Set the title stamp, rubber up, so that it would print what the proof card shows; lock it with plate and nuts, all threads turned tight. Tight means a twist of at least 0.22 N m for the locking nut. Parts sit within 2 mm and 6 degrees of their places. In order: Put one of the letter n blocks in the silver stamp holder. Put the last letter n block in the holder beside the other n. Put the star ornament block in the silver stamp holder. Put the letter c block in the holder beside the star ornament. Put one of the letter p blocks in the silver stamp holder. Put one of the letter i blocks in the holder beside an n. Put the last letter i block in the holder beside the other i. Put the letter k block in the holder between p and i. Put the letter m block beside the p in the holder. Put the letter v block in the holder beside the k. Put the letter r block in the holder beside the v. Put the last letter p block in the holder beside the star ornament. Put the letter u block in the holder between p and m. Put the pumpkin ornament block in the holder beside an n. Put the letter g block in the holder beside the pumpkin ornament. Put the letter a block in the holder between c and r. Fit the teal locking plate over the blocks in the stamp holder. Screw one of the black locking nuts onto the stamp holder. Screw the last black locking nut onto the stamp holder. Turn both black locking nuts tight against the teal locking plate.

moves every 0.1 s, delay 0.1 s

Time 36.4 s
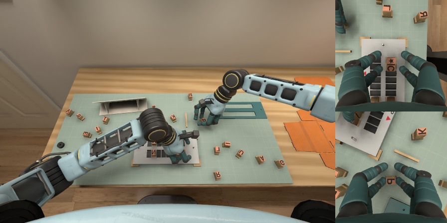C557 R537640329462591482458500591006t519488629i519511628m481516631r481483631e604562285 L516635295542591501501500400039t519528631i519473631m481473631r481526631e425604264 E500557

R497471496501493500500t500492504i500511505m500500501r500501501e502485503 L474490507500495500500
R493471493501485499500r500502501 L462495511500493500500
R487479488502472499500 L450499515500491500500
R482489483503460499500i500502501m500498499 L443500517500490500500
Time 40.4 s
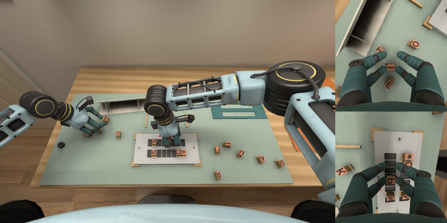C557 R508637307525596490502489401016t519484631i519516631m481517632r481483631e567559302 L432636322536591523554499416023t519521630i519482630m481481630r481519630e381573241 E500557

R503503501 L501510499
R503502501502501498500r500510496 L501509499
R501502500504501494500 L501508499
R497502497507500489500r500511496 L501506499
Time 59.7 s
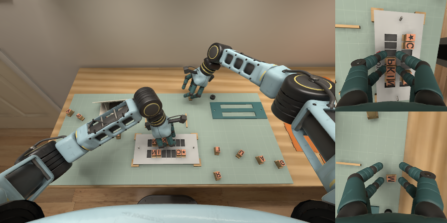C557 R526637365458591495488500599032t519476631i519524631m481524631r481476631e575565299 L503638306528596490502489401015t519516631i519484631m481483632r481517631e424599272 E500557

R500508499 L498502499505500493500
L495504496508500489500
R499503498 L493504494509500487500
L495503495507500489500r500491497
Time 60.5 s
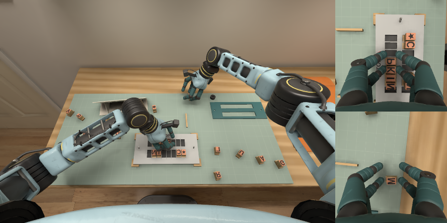C557 R525641365458591495488500599032t519476631i519524631m481524631r481476631e573567298 L502640306542591500501499400015t519516631i519484631m481483631r481517631e416600264 E500557

hold
hold
Lm500510496
hold
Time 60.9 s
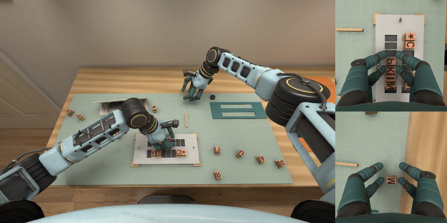C557 R525641365458591495488500599032t519476631i519524631m481524631r481476631e572567298 L502640306542591500501499400015t519516631i519484631m481483631r481517631e416600264 E500557

Lr500490497
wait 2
R500500498t500505500i500495500m500495500r500506500 Lt500511500i500489500m500499497r500501498
Lm500497497r500503498
Rt500505500i500495500m500495500 L500499499m500495498r500505498
Rt500504500i500495500m500495500r500504500 L500498499t500503500m500495499r500506499
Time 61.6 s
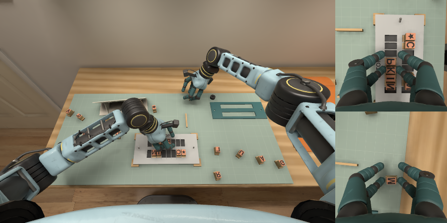C557 R525641365458591495488500599028t519478631i519522631m481522631r481478631e572567298 L502640306542591500501499400025t519521631i519480631m481482630r481518631e416600264 E500557

Rt500505499i500492498m500493498r500508498 L500495499m500494502r500507501
Rt500511496i500483494m500484494r500517493 L500491499m500495502
R500495499t500513494i500479490m500479490r500523489 L500484499m500496502
R500490499t500498501i500504501m500499500r500501500 L499476499501499500500r500502501
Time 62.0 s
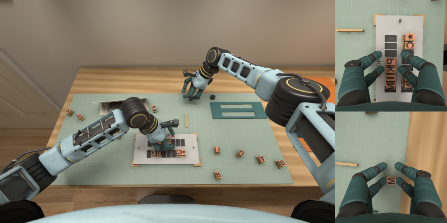C557 R525641365458591495488500599010t519486630i519512630m481517631r481484631e572567298 L502638306542591500501499400037t519527631i519474631m481476630r481525630e416600264 E500557

R500482499m500499501r500500501e507488502 L493467502501495500500
R500475497500499500500i500511505m500498501 L484461505500489500500
R499471493500494500500 L470465511500478500500e480490498
R497471487500486499500m500496500 L457474516500469500500
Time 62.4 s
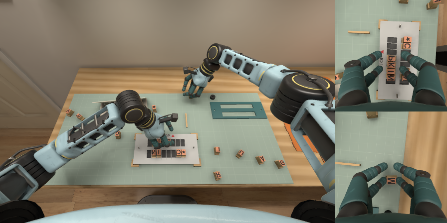C557 R525636365458591495488500599013t519485631i519514630m481518632r481482632e575564299 L500629307542591503506500400037t519527631i519473631m481474631r481527631e414598266 E500557

R494478477501473499500 L444485521500459500500
R491487468502461498500m500496499r500503499 L435493525500453500500
R489495460503450498500 L430497526500450501500
R489499455503442498500m500496498r500504498e490495503 L428499527500448501500
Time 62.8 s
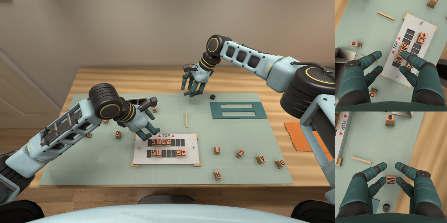C557 R524629359462591486464499593015t519484631i519516631m481517632r481482632e578560299 L483622314538591519546500411037t519527631i519473631m481474631r481527631e404595260 E500557

R490500452503437499500 L426500526500447501500
R491500452504435500500r500505498 L426500526501447501500
R492500452504435500500m500496498 L425500525501447501500
R493500453504435501500 L425500524501447501500
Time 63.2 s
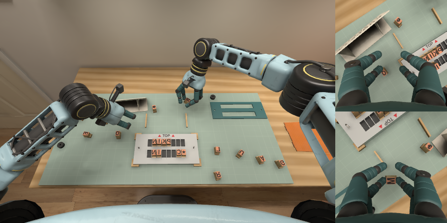C557 R521629344479593470413496549015t519484631i519516631m481517632r481482631e577558300 L459622323521591537588499453037t519527631i519473631m481474631r481527631e396591251 E500557

R493500455503435502500m500495498r500505498e495494502 L424500523500447501500
R493500457503435502500r500506498e495493502 L425500523500447501500
R493500459502435503500e493493503 L425500522500447502500
R492500459501435504500e494494502 L425501521500447502500e507503513
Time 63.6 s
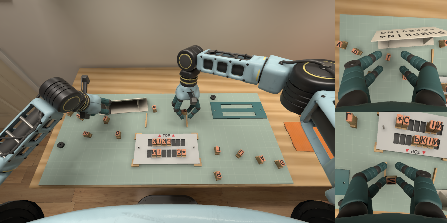C557 R519629329502595468403494477015t519484631i519516631m481517631r481483631e576556301 L434622331496591542599499511037t519527631i519473631m481474631r481527631e394591247 E500557

R491500461500436504500r500506499e493495502 L426506520500447502500e509503517
R491500462500437504500m500494499r500507499e492495502 L427512519500448501500e512504520
R490500466499441504500e492496502 L433519517500451501500e514505522
R491501470499447504500r500507498e492496502 L440524515500456501500e516505523
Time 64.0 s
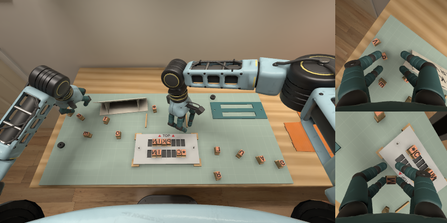C557 R517629316519596478445491417015t519484631i519516631m481517631r481483631e574554301 L408623338473591531575500566037t519527631i519473631m481474631r481527631e396592252 E500557

R492504476499458503500m500493498 L454523511500465502500
R494507482499470502500 L467518507500475502500
R497506489499483501500 L482511504500485502500e511504511
R499503494499492501500r500507497
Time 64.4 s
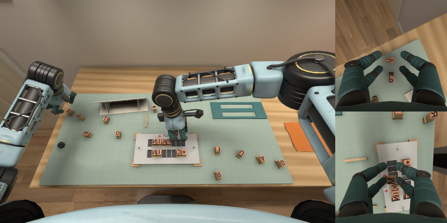C557 R514630308525596489495490401015t519484631i519516631m481517632r481483632e572554302 L390631342462591517541500591037t519527631i519473631m481474631r481527631e401593258 E500557

Rm500492497
R501500499 L500500499
R501500499500500500500
Rm500492497
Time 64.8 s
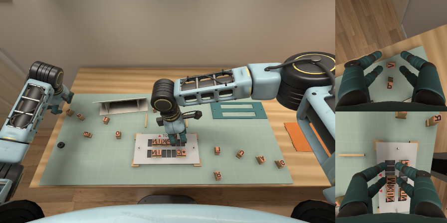C557 R513631307525596490502489401015t519484631i519516631m481517631r481483631e572554302 L388632343460591514535501594037t519527631i519473631m481474631r481527631e402594260 E500557

Rr500508497
Rm500492497
R502500500r500509497 L502498499
hold
hold
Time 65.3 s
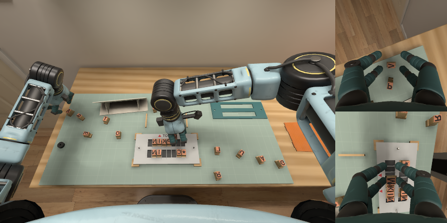C557 R513631307525596490502489401015t519484631i519516631m481517631r481483631e572554302 L388632343460591514535501594037t519527631i519473631m481474631r481527631e402594260 E500557

Rm500491497
hold
Rr500509497
Rr500510497
R501503498 L501500499t500498500i500503500m500503500r500497500
R500509498 L501503500501499500500t500493498i500511497m500511497r500489497e505504501
R499514497 L500506500t500497499i500504499m500504499r500495499e508506501
R499516497501500501500m500490497 L500509500t500492498i500512497m500512497r500488497e510508501
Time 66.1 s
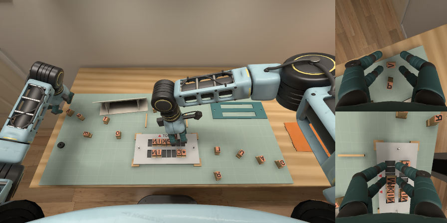C557 R513633307525596489502489401015t519484631i519516631m481517631r481483631e571555302 L388632343460591514535500594032t519524631i519476630m481476631r481524631e403594260 E500557

R500514498r500510497 L499511499500499500500t500502501i500496501m500496501r500504501e511507500
R501510499 L500512499500499500500i500496502m500495502e511508500
R502505500r500511497 L500511499m500493502r500507502e511507500
R503502501 L501510499501499500500e510507500
